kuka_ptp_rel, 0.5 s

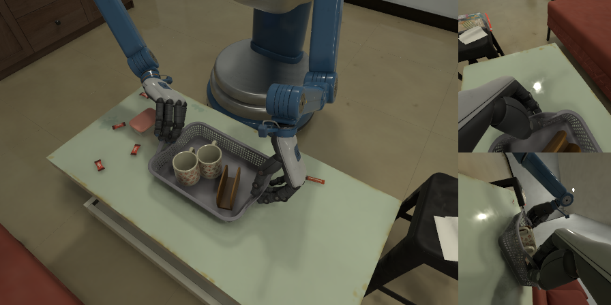R joints 90 26 -125 96 115 19 -64, 779 94 507, 63 36 -69, -8 91 40, 0, tips 20 56 176, 28 74 177, 5 77 177, -17 67 170, -39 74 155. L joints 27 18 5 98 4 -104 93, 796 453 511, 41 -38 -83, -2 -91 41, 3, tips 22 -52 177, 30 -77 178, 7 -76 177, -17 -78 173, -39 -76 155. Torso joints 20. Camera 1206 648 1265, -50 -37 -78, -58 82 -2

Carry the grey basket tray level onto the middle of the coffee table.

R: PTP_REL {A1 0.52, A2 0.78, A3 0.13, A4 0.72, A5 -0.07, A6 -0.40, A7 0.03}
R: GRIP(29.4)
R: SET_thumb({thumb_x 1.4, thumb_y -15.9, thumb_z 0.7})
R: SET_index({index_x 1.1, index_y 21.6, index_z 0.9})
R: SET_middle({middle_x -0.2, middle_y 18.4, middle_z 0.9})
R: SET_ring({ring_x -0.3, ring_y 22.3, ring_z 2.5})
R: SET_little({little_x -0.5, little_y 18.3, little_z -0.1})
L: PTP_REL {A1 0.56, A2 0.29, A3 0.27, A4 0.25, A5 0.21, A6 -0.80, A7 -0.36}
L: GRIP(31.4)
L: SET_thumb({thumb_x -0.3, thumb_y 16.8, thumb_z 0.3})
L: SET_index({index_x 0.1, index_y -15.9, index_z -0.2})
L: SET_middle({middle_x -1.4, middle_y -16.6, middle_z 0.9})
L: SET_ring({ring_x 0.0, ring_y -13.8, ring_z 0.2})
L: SET_little({little_x 1.4, little_y -15.1, little_z 0.0})
